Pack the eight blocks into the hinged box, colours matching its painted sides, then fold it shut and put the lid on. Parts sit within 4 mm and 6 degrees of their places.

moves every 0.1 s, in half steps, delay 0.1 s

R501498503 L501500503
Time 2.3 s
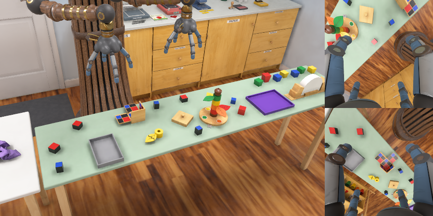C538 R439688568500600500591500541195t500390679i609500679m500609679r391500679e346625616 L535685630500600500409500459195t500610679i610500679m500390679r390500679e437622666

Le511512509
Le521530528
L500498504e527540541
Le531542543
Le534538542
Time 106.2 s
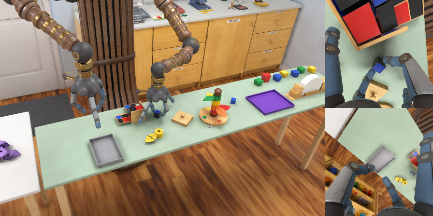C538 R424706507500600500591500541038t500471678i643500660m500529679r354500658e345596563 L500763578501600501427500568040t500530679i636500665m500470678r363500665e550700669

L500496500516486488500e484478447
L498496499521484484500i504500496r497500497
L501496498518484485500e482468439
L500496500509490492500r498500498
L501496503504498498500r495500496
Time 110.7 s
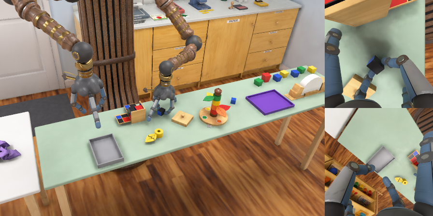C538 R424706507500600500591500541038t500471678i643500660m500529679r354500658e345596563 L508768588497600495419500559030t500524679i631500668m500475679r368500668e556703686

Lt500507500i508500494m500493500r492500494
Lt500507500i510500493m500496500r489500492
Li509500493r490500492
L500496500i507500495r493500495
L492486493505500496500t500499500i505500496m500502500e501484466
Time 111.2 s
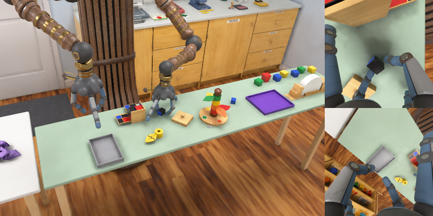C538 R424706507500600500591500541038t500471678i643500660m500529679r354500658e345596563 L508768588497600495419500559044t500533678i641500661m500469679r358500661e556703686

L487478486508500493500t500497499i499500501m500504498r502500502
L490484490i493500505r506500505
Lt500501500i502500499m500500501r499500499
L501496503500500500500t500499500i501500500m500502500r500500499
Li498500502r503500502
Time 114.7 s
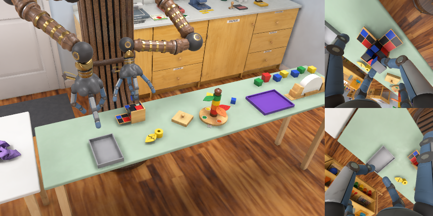C538 R424706507500600500591500541038t500471678i643500660m500529679r354500658e345596563 L467740586517591461463542583025t500522678i616500677m500478678r384500677e551685652

L509540492e502504508
L508536493
L506526497
L504516500t500494498m500509496
L503506502t500498499m500503499
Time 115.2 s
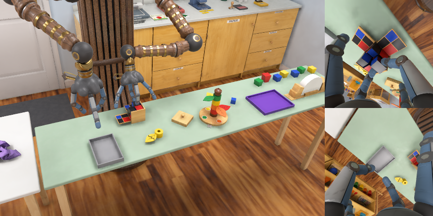C538 R424706507500600500591500541038t500471678i643500660m500529679r354500658e345596563 L469750583518590461463543582025t500522678i616500677m500478678r384500677e551687654

Lt500501500m500499500
Lm500499500
Lt500502500m500498500
Lt500502500m500498500
Lt500505499m500496499
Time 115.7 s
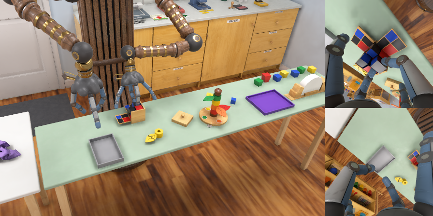C538 R424706507500600500591500541038t500471678i643500660m500529679r354500658e345596563 L469751583518590461463543582029t500524679i616500677m500475679r384500677e551687655

Lt500503500
Lt500502500m500497500
hold
hold
hold
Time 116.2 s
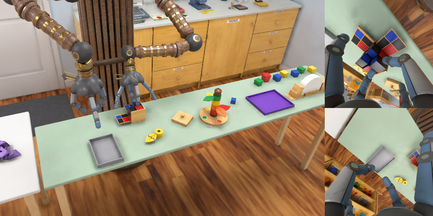C538 R424706507500600500591500541038t500471678i643500660m500529679r354500658e345596563 L469751583518590461463543582036t500528679i616500677m500472678r384500677e551687655

L501496503
L501492503
L502490501498500499500
L504498493487500495500
L507506488476500489500t500501500i514500493r486500492
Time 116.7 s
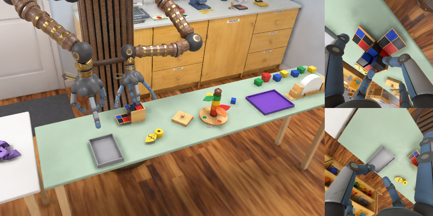C538 R424706507500600500591500541038t500471678i643500660m500529679r354500658e345596563 L470749583518589459463545582037t500528679i616500677m500472679r384500677e551687655

L505506491482498492500i517500491r483500491e497498494
Li521500488r483500490
L501498503498500499500i516500489r485500489
Li511500491r488500491
L503498506t500503500i507500494m500497500
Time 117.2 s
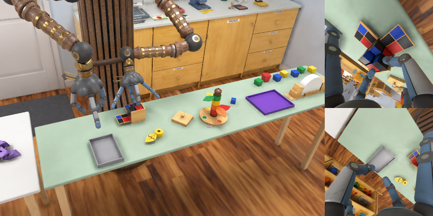C538 R424706507500600500591500541038t500471678i643500660m500529679r354500658e345596563 L470750581523584450465555576038t500529679i639500664m500472679r364500665e551687654

L512492528502504501500t500504500i505500496m500496500r494500495
L527486550503506502500i504500497r497500497
L554490570508508502500e566476557
L577498586511512502500e587462578
L589500590512514503500r499500499e594450593
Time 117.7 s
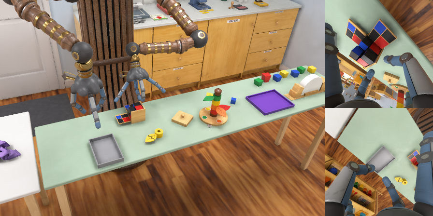C538 R424706507500600500591500541038t500471678i643500660m500529679r354500658e345596563 L479749593519586452469551580045t500533679i646500658m500468679r355500658e560684662

L589502590512514503500e590444600
L589502590512514503500e585432605
L589502590514514504500e579420608
L589502590512514503500e568412611
L589502590512514503500e558406612
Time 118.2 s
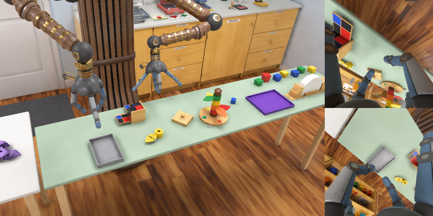C538 R424706507500600500591500541038t500471678i643500660m500529679r354500658e345596563 L503749617510591459480542589045t500533679i646500658m500468679r354500657e584667690

L591502587514514504500e547396606
L595502580514514504500e536386597
L607502559513514501500e527374573
L617502538513514501500e517366542
L620502512515516502500
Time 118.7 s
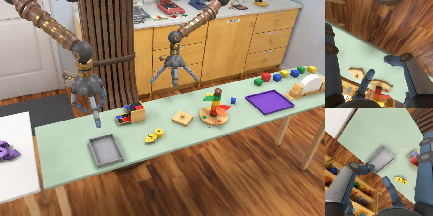C538 R425706507500600500591500541038t500471678i643500660m500529679r354500658e345596563 L530750638504595469492531595045t500533679i646500658m500468679r354500657e596638719

L623500488514516499500
L622498473513514498500e498434483
L619498470513514498500e499492513
L618498471513514498500e500504504
L617500473511514497500e501508491
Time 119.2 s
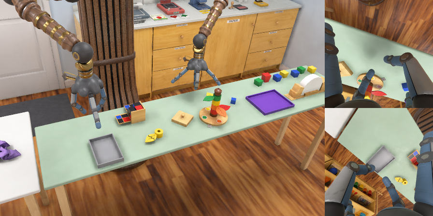C538 R425706507500600500591500541038t500471678i643500660m500529679r354500658e345596563 L563751633500598481506519598045t500533679i646500658m500468679r354500657e596615721

L618500471511514497500e502512485
L617502473511514497500
L616500470511514497500
L616500470511514497500
L615500472511514497500
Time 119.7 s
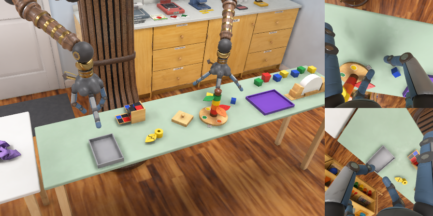C538 R425706507500600500591500541038t500471678i643500660m500529679r354500658e345596563 L597751625499600492520508598045t500533679i646500658m500468679r354500657e597618717

L609500475511514497500e497530445
L586498478508510498500e495524449
L559498486505508496500
L529498494503504495500
L507498500
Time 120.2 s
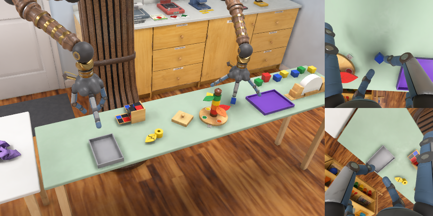C538 R425706507500600500591500541038t500471678i643500660m500529679r354500658e345596563 L621752620499600499530501595045t500533679i646500658m500468679r354500657e596625706

hold
hold
hold
hold
L496498500
hold
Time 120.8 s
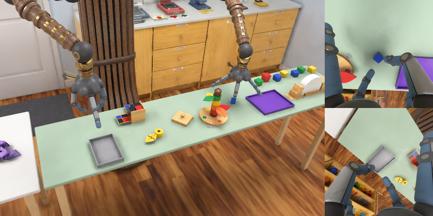C538 R425706507500600500591500541038t500471678i643500660m500529679r354500658e345596563 L621752620500600500530500596045t500533679i646500658m500468679r354500657e596625705

L496496500
hold
L497498501
hold
L497514501t500496500m500504500
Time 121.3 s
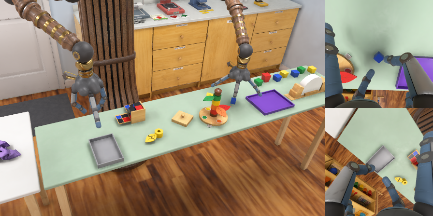C538 R425706507500600500591500541038t500471678i643500660m500529679r354500658e345596563 L621752619500600500530500596045t500533679i646500658m500468679r354500657e596625705

L497540501t500497499m500504498r501500501
L496556502t500499500m500501500r499500500e495546476
L499554502500500500500t500495500m500505500e493542475
L499538502t500490501m500509501
L496518502t500498499m500503499r502500502
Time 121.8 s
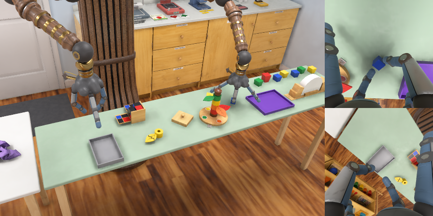C538 R425706507500600500591500541038t500471678i643500660m500529679r354500658e345596563 L621764619500600500530500595037t500528679i646500658m500472679r353500657e595632702

Lt500499500m500501500r501500501
Lt500498499m500502499
Lt500493499i499500501m500507498r501500501
Lt500491497i495500505m500512495r505500505
Lt500501500i500500499m500501500r500500499
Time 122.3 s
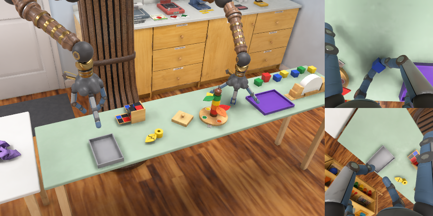C538 R425706507500600500591500541038t500471678i643500660m500529679r354500658e345596563 L621765620500600500530500595026t500522678i645500658m500476678r355500658e595634702

Lt500498499i499500500m500505498r501500500
Lt500495497i495500504m500509496r505500504
L489484503500498500500t500493496i492500506m500510495r508500506
L474462506t500492496m500510495
L446456513496494500500i492500506m500510495r508500506e506456522
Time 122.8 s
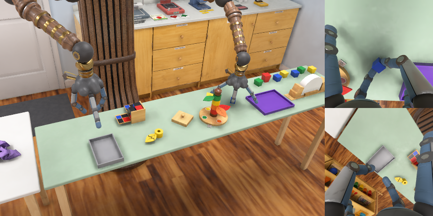C538 R425706507500600500591500541038t500471678i643500660m500529679r354500658e345596563 L620763620500600500529500596025t500522678i638500664m500477678r362500664e595633702

L408470523493490500500i492500505r508500505e506460529
L385482528492488502500i492500505r508500505e504464533
Re507506495 L377486528492486502500i492500505r508500505e503496546
L379486529492486502500i492500505r508500505e502514545
L377490528492488502500i492500504r508500505
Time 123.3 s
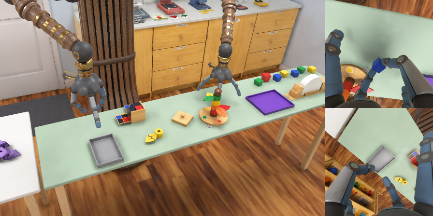C538 R424706507500600500591500541038t500471678i643500660m500529679r354500658e345596563 L593757626501600493518507598025t500522678i627500671m500477678r373500671e597623713

L380488528492488502500i491500504r509500504
L380488528494486503500i493500504r507500503
L380488528494486503500
L377488528492488502500e499534518
L379488529492488502500e497542512
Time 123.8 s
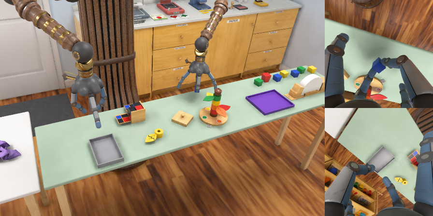C538 R425706507500600500591500541038t500471678i643500660m500529679r354500658e345596563 L560754633501599485506514599025t500522678i617500677m500477678r383500676e596627723

L378488527492486502500e495560509
L379488522492486502500e490574497
L377486512492486502500e490574473
L382486492493486500500e489570436
L386486469493486500500e481578408
